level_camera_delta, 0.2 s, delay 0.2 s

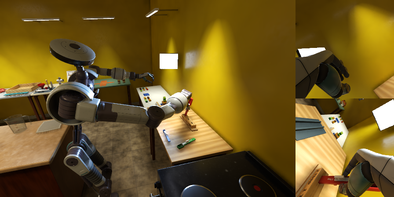R 375 673 1248, 48 87 15, -16 -7 98, 11, tips 22 35 153, 24 78 155, 9 54 84. L 27 514 1672, 71 70 3, -70 71 -3, 18, tips 21 -39 154, 33 -77 155, 9 -77 154. Base. Camera 818, -2 41 91, 100 5 0

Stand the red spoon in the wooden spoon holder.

R480513497503500477489t501505499i501495499m500500500 L500500500500500500501i500500500m500500500 B500500500
